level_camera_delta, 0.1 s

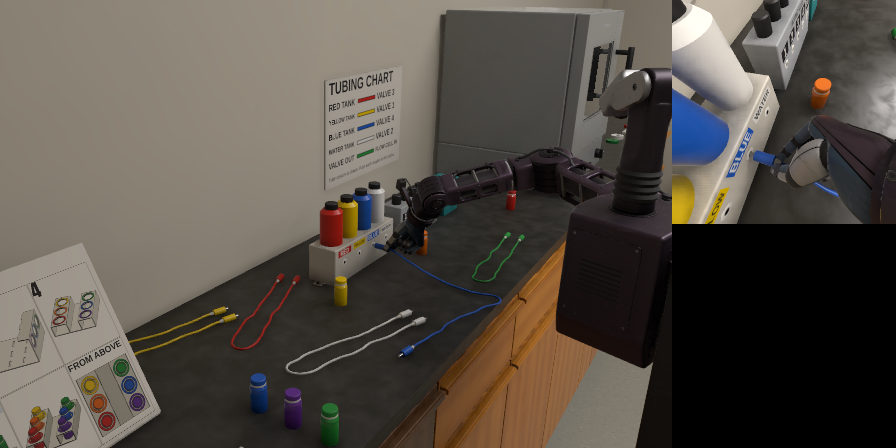R 132 602 1449, -74 68 -2, 47 53 70, 0, tips 13 32 104, 14 46 105, 5 37 57, -8 34 51, -17 34 46. Base. Camera 653, 0 35 94, 100 -1 0

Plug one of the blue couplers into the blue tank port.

R496498502500500500500t501506498i501493498m500500498r500500499l500499499 B500500500
